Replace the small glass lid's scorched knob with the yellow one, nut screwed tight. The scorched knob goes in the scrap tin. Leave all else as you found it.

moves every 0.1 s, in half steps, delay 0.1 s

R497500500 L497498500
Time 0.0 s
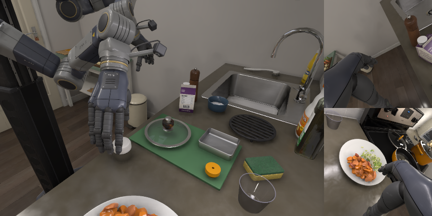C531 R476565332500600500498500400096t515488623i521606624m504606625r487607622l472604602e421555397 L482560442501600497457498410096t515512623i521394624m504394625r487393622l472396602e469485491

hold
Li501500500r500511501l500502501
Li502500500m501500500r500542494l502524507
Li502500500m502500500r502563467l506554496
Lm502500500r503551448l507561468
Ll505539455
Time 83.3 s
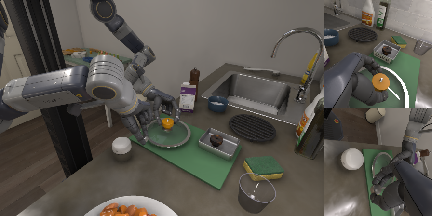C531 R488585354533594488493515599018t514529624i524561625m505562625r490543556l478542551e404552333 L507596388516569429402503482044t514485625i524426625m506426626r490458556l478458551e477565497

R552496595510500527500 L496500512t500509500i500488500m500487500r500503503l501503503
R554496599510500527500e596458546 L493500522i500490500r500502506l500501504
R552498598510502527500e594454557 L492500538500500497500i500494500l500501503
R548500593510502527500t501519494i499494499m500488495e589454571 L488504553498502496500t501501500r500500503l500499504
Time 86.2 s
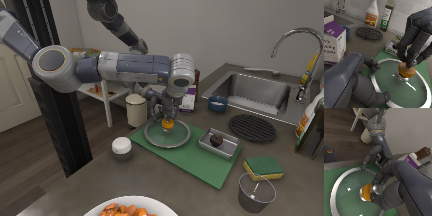C531 R506589387500600500491500600018t515529624i524561625m505563625r490543556l478542551e437537356 L502604405515561422401509488059t519488625i524415626m509415624r491460564l478460558e466560517

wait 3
R498500499502500501500
R498502499
R500506500 Lr500500501l501501501
R499510502
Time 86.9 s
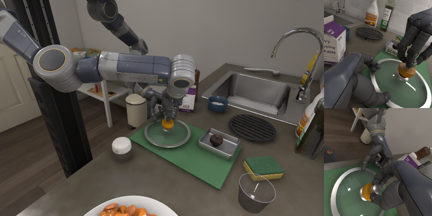C531 R506589387500600500491500600018t515529624i524561625m505563625r490543556l478542551e437537357 L502604405515561422401509488059t519488625i524415626m509415624r491460564l478460558e466560517

R497510500
R497508500
hold
hold
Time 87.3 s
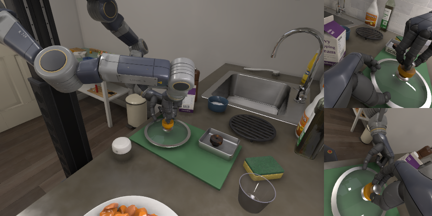C531 R506591387500600500491500600018t515529624i524561625m505562625r490543556l478542551e437537357 L502604405515561422401509488059t519489625i524415626m509415624r491460565l479461559e466560517

R499500502500512500500t500519494i498494498m500488494
R499500502500526500500t499514496i499497499m500490496
R498500499500546500500
R498502499498564499500t499512497m500491497e443548456
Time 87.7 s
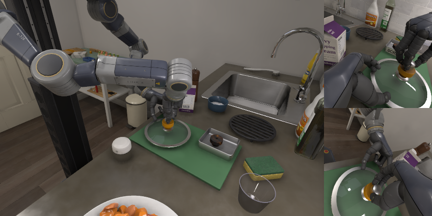C531 R506591387500600500505500600018t515528624i524561625m506562625r490543556l478542551e432542353 L503604405515561422401509487059t519489625i524415626m509414624r491460565l479461559e466560517

R497502500498584499500t500512497i499498499
R497502500500598500500i499497499
R497502500502600501500t502514496m500490495
R497502500500598500500t502516495i499496499m500489495
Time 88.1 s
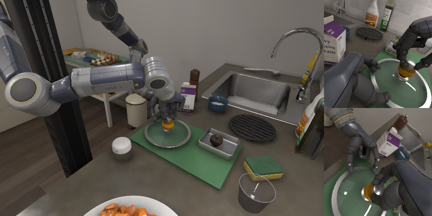C531 R506591387500600500564500577019t513528624i524561625m506563625r490543556l478542551e417554346 L502604405515561422401509487059t519489625i524415626m509414624r491460565l479461559e466560517

R498502503500598500500
R498502503500598500500e485526517
R498502503499600502500
R499502504499602502500
